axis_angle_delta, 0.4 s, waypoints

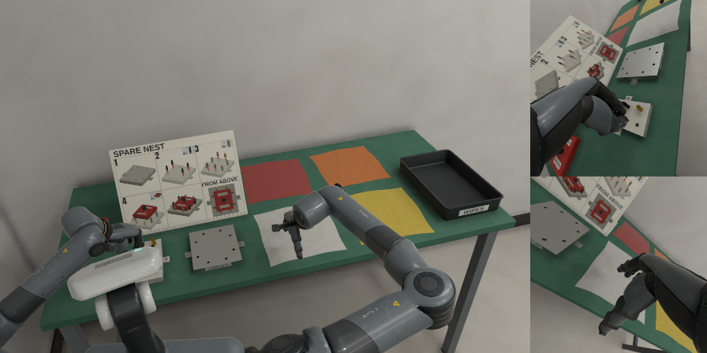R 571 -265 921, 0 0 -100, 99 17 0, 96, tips 17 -13 122, 29 106 123, 6 107 125, -18 107 121. L 540 199 926, -1 0 -100, -84 54 1, 2, tips 17 -36 123, 24 -54 124, 6 -55 124, -13 -42 57. Base. Camera -315 -205 1778, 82 1 -58, -3 -100 -6

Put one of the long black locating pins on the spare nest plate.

right position: 0.0 0.0 0.0
left position: 4.1 -13.2 -0.2; gripper: 0.0; thumb: 0.2 -1.2 -0.4; index: -0.1 0.8 -0.3; middle: 0.0 0.7 -0.3; ring: 0.0 -0.1 -0.1
